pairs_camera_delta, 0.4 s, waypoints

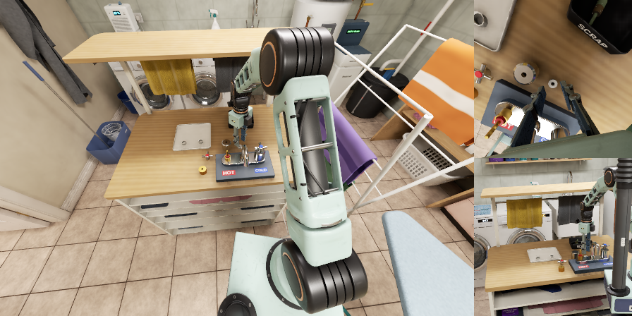R 16 -92 808, 0 60 80, 65 -61 46, 39. Camera 646, 0 -60 -80

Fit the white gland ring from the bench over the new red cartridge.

position x=-1 y=+20 z=+26 rotation rx=+0.3 ry=+0.0 rz=+0.1
